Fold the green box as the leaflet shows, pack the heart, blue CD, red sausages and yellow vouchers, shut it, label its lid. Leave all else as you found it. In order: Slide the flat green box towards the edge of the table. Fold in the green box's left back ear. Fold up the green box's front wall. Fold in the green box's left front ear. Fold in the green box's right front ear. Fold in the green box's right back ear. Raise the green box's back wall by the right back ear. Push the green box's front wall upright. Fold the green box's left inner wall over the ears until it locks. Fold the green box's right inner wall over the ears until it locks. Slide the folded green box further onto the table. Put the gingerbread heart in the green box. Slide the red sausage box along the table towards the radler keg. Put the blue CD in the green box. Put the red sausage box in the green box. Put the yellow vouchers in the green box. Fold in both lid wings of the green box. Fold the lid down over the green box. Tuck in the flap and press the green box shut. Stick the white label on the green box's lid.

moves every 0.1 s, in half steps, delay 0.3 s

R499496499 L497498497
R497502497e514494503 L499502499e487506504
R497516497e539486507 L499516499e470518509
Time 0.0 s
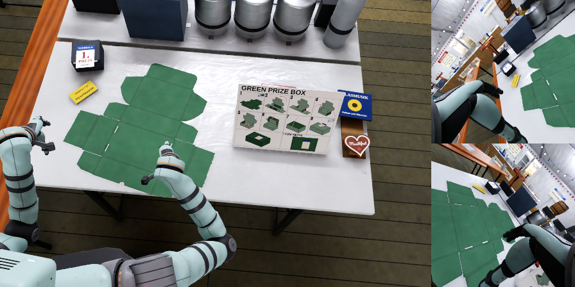C566 R466775358500600500481500598081t513490603i518589604m503590605e510773289 L373754369500600500519500402081t513510603i518411604m503411605e365764297

R499532499e553486511 L497534497e458536514
R500544500e553492511 L497546500e454546515
R499552499e548496510 L497552500499500499500e453548514
R499546499e538498511 L499546499e461544514
R499536496e529502514 L497536497e474540516
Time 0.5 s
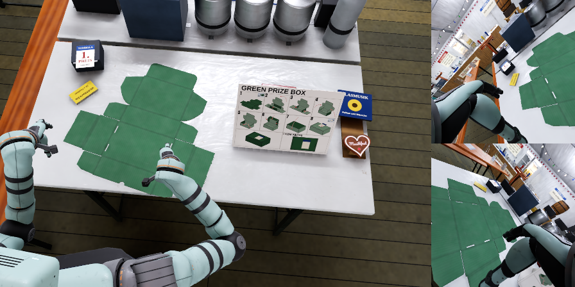C566 R466782358500600500481500598081t513490603i518589604m503590605e519770291 L373762369499600500519500402081t513510603i518411604m503411605e357771299

R499534496500500500500e528502515 L499534496e475540517
R500534497e528498518 L499534496e474540519
R499530499e529490520 L499530499e471536521
R497520497e529480522 L497522497e475530526
Re523468517 L499506496503500500500e467508523
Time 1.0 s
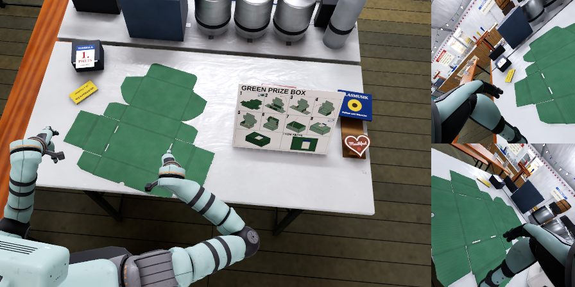C566 R466795358500600499481501598081t513490603i518589604m503590605e529770294 L373774369500600499519499402081t513510603i518411604m503411605e348783304

L499494496e471492513
Re503488500 Le483488505
hold
hold
hold
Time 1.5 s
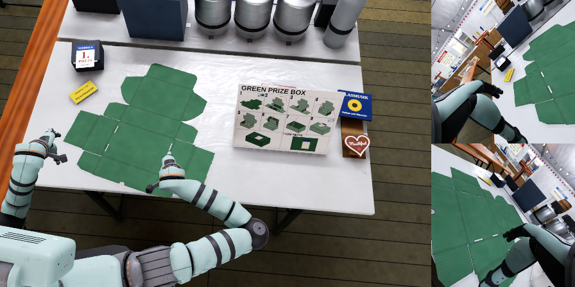C566 R465797358500600500481500598081t513490603i518589604m503590605e534764298 L373777369500600501519501402081t513510603i518411604m503411605e342786308

B503501493
R499498499 B508502478
B513503461
B518503448
B522504439
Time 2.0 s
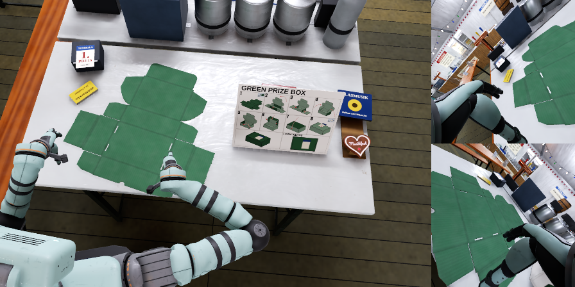C566 R467798358500600500483500599081t513490603i518589604m503590605e534764297 L374777370500600501517501402081t513510603i518411604m503411605e342786309

B523504436
B521504439
B518504447
L498496491500500500500 B514503460
B508501477
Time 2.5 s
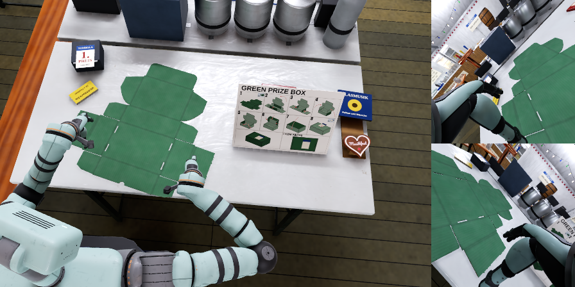C566 R488798354500600499506501600081t513490603i518589604m503590605e539764278 L401777387500600500494500400081t513510603i518411604m503411605e356786335

hold
hold
hold
hold
L499498501
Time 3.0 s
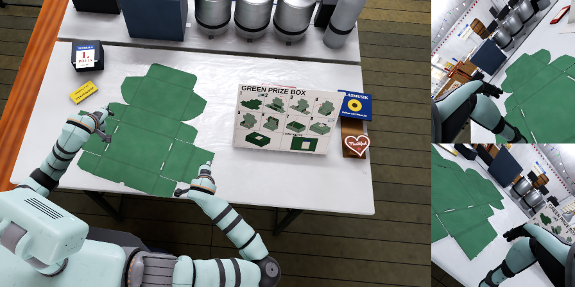C566 R495798351500600499514501599081t513490603i518589604m503590605e540764271 L411777391500600500486500401081t513510603i518411604m503411605e362786343

hold
hold
hold
hold
Lt500502499i500497498m500499499
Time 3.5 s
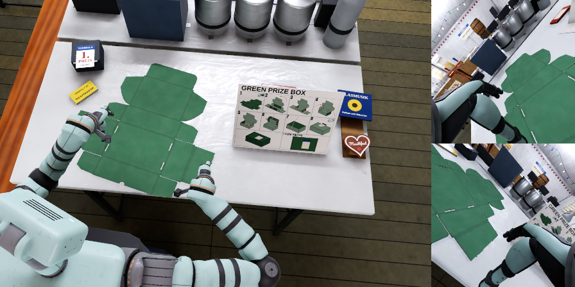C566 R495798351500600499514501599081t513490603i518589604m503590605e540764271 L411777391500600500486500401081t513510603i518411604m503411605e362786343

Lt500509496i500490495m500493497
Lt500515492i500486492m500489494
Lt499517488i500482487m500483488
Lt500512490i500488490m500488491
Lt500507492i500492493m500491492
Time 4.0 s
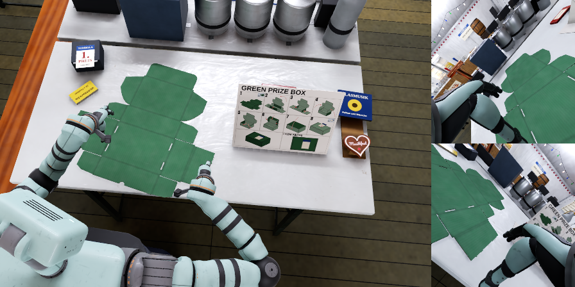C566 R495798351500600499514501599081t513490603i518589604m503590605e540764271 L411777391500600500486500401081t513518600i518403600m503405602e362786343

Lt500503496m500495496
Lt500502498
Lm500498499
Rt500498499i500503498m500501499
Rt500491496i500510495m500507497
